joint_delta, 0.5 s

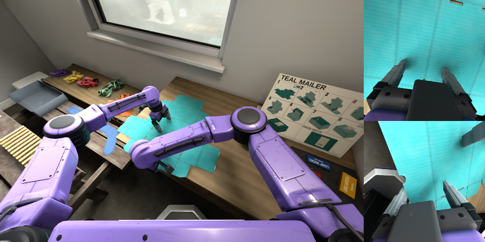R joints 87 -5 73 97 -78 -105 74, 371 97 30, 31 -14 -94, 86 -39 34, 94. L joints 82 24 82 65 -52 -86 -52, 583 101 18, -10 -22 -97, -91 42 0, 94. Torso joints 726. Base. Head 0 52. Camera 122 -1 636, 62 0 -79, 0 -100 0

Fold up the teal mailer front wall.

R549537546513563466471500 L492497499491498505492500 T497 B500500500
